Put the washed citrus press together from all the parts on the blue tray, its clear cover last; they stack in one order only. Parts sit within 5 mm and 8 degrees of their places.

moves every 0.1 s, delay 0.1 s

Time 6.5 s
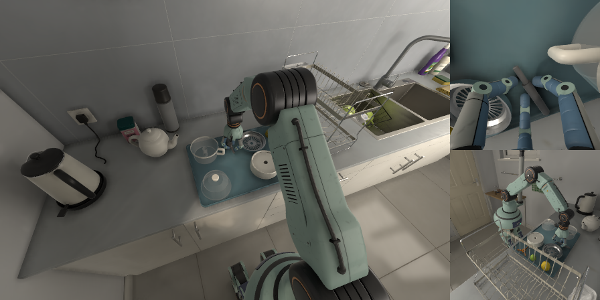C550 R508663391500600500425500566025t500480647i518511647m482511647e526547324

Rt500502498i495497497m504497497
Rt500504497i491495495m508496495
Rt500506496i488493493m511494494
Ri489494494m510496495
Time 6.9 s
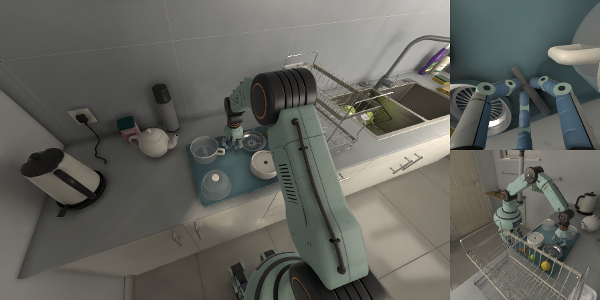C550 R508664391500600500425500566017t500484645i516509646m486507645e526547324

hold
hold
R500490500m507499497
R501480499499501501500
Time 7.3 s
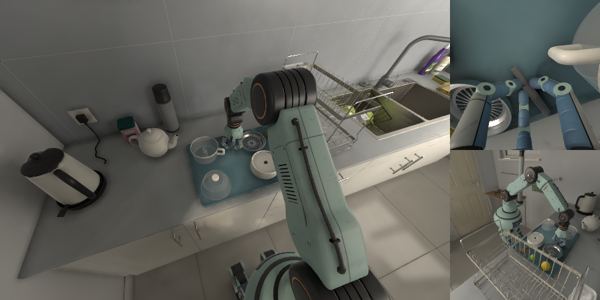C550 R508662391500600500425500566014t500485644i515509646m487505644e526546323

R503474498496506505500i489494494
R506472496492512510500
R510473494489518515500
R513474492486523519500
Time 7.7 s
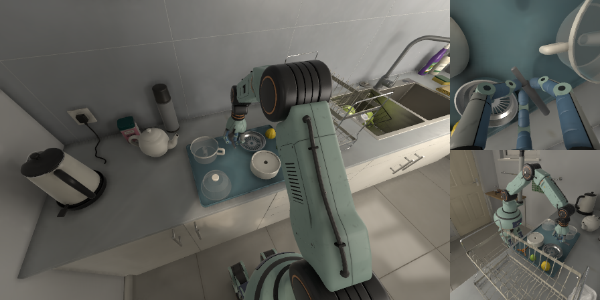C550 R510652389489599493434498575014t500485644i515509646m487504644e530543321

R514477491485524522500
R514481491485524522500
R515484490484524521500i490493494m508500497
R515486489484525522500
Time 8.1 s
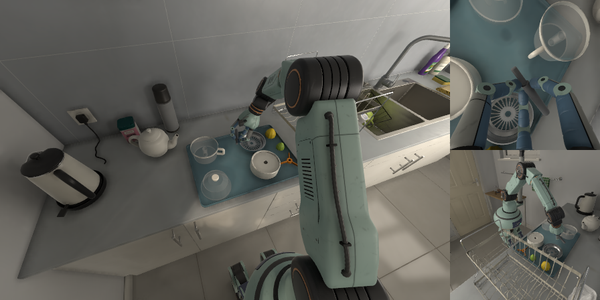C550 R515642385455588483466501594014t500485644i515509646m487504644e541541322

R515488489484525522500
R516489488484525522500
R516491488485524521500
R515492487485524521500
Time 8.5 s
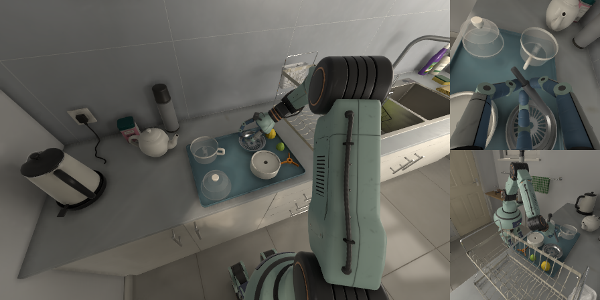C550 R521636380424564488500519598014t500485644i515508646m487505644e553540321

R515493486485524521500
R516494486485524521500
R517494485485524521500
R517495484485524521500
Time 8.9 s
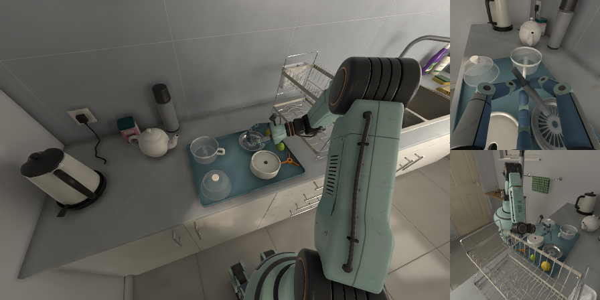C550 R528632374406532512527548584014t500485644i515508646m487505644e565540319

R517496484485524521500
R518497483485524521500m508501497
R519498481485523520500
R519500480486522519500
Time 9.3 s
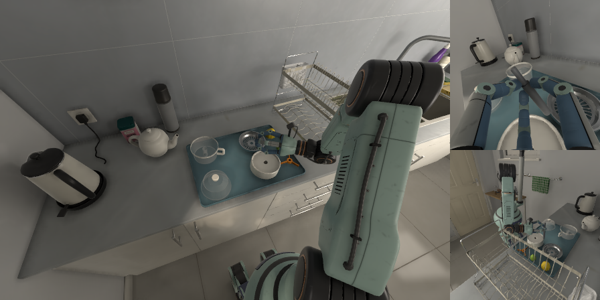C550 R536630367410509542535574558014t500485644i516508646m488505644e573541318

R518503482489518516500i489493494
R516505485492513512500
R513506488495507507500
R510506491498503503500
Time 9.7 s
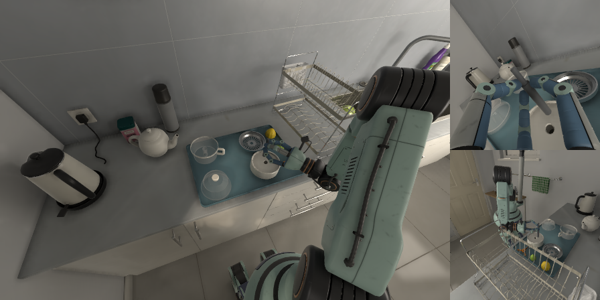C550 R543631360420500560530586540014t500486644i516508646m488505644e580545318

R506504495
hold
R500500500
hold
hold
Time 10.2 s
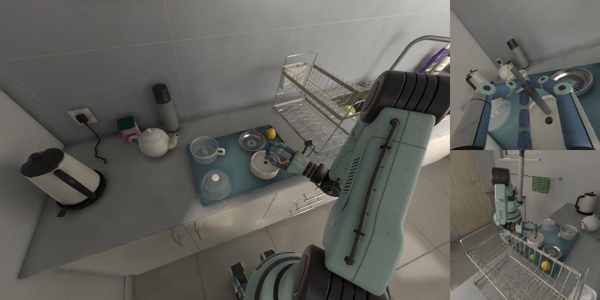C550 R545632359420500560530587540014t500486644i516508646m488505644e582546318

R500502499498500500500
R500504498497500501500
R501505498496500501500
R501505499496500501500
R500505499
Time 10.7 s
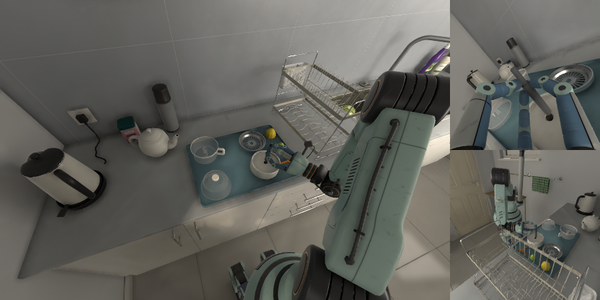C550 R545634358420501560529589536014t500486644i516508646m488505644e582546318

R500506499499499501500
R500506500499499500500
R500506500499500500500
R500506500
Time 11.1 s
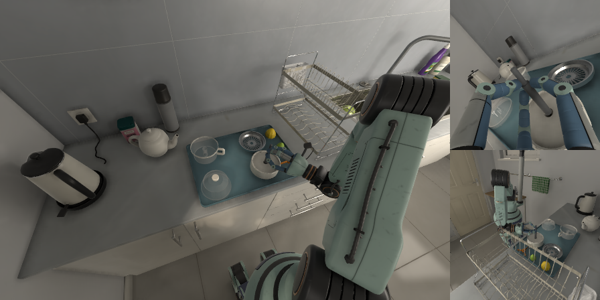C550 R545636358420502560528590534014t500486644i516508646m488505644e583548319

R500505500
R500505500
R500506500t501504498i488493494m507500498
R500506500
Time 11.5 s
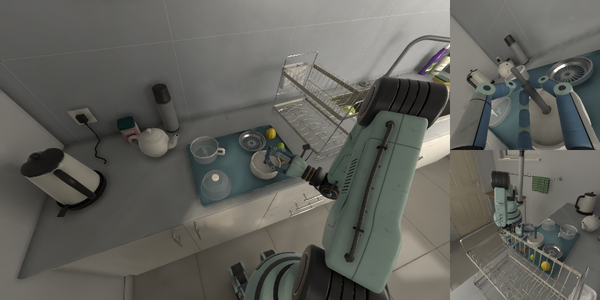C550 R545639358420502560528590534014t500486644i516508646m488505644e584550320

R500506500
R500505500
R500504500
hold
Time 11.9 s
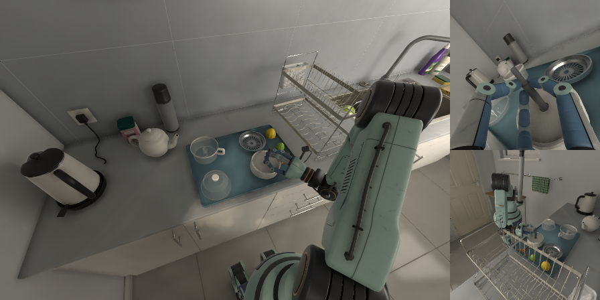C550 R545641358420502560528590534014t500486644i516508646m488505644e585553321

R500501500
hold
hold
Rt500502499i493496497m504500499
Rt500501500i499500500m501500500
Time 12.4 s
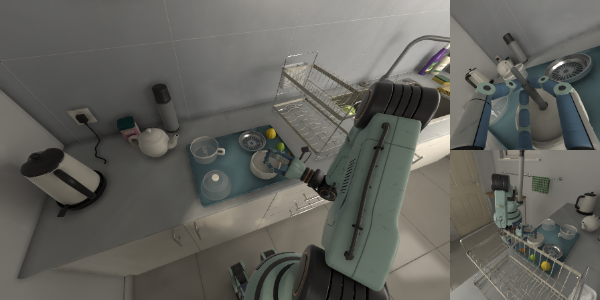C550 R545642358420502560528590534015t500486644i516508646m487505645e585553321

Rt500498500i502501500m498501500
Rt500496500i503502500m497502500
hold
hold
